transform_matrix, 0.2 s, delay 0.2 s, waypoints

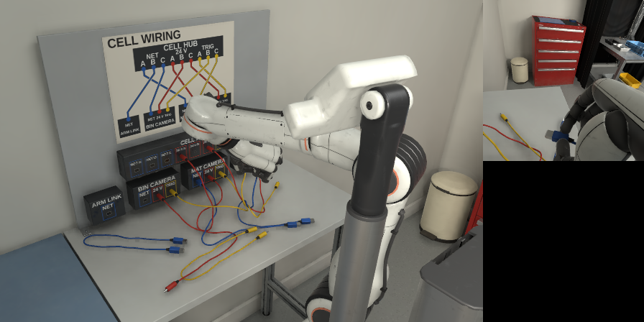R 447 -87 198, 35 -26 -90, -54 -84 3, 1, tips 22 50 155, 26 80 157, 9 64 89, -14 61 79, -32 59 72. Base. Camera -317 573 772, 69 -55 -47, -62 -79 1
matrix: 0.763 -0.543 0.352 0.447 -0.478 -0.840 -0.258 -0.087 0.436 0.028 -0.900 0.198; gripper: 0.001; thumb: 0.022 0.050 0.155; index: 0.026 0.080 0.157; middle: 0.009 0.064 0.089; ring: -0.014 0.061 0.079; little: -0.032 0.059 0.072
base: 0.000 0.000 0.000

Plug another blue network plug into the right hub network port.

matrix: 0.862 -0.236 0.449 0.545 -0.197 -0.971 -0.134 -0.011 0.468 0.027 -0.884 0.188; gripper: 0.000; thumb: 0.028 0.076 0.140; index: 0.031 0.056 0.142; ring: -0.015 0.060 0.080; little: -0.031 0.059 0.072
